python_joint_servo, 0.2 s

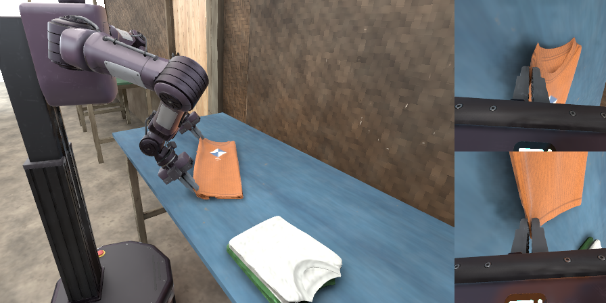R joints 77 41 -135 124 -40 -72 -98, 351 -197 39, 58 -15 -80, 77 -21 60, 4. L joints 74 64 -125 112 -4 -34 6, 467 231 38, 58 -15 -80, 77 -20 60, 4. Torso joints 785. Base. Camera 217 -1011 568, 27 86 -43, 96 -29 1
right.servo_j([1.347, 0.722, -2.349, 2.162, -0.706, -1.258, -1.708])
right.gripper.move(0.004)
left.servo_j([1.287, 1.116, -2.176, 1.951, -0.071, -0.585, 0.096])
left.gripper.move(0.004)
torso.move(0.785)
base.move(0.000, 0.000, 0.000)

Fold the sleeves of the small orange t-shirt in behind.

right.servo_j([1.328, 0.690, -2.372, 2.149, -0.685, -1.297, -1.693])
right.gripper.move(0.000)
left.servo_j([1.230, 1.130, -2.149, 1.948, -0.017, -0.590, 0.042])
left.gripper.move(0.000)
torso.move(0.786)
